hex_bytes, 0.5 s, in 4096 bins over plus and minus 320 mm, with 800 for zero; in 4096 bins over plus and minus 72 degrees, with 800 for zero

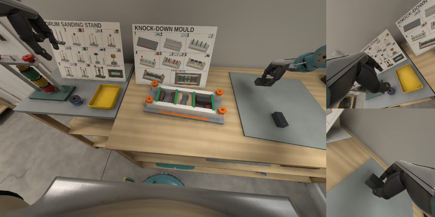R 499 361 412, 1 100 0, 13 0 99, 12, tips 15 28 124, 15 65 125, 7 45 63. L -335 167 328, 0 100 1, 18 1 -98, 26, tips 15 -18 124, 15 -76 125, 6 -43 74. Base. Camera 1292, 0 82 57, 100 0 0

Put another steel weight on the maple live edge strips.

B577087FE80980A81DFFF800800800800800800800800800800800800800800800BAB800800800800800800800800800800800800
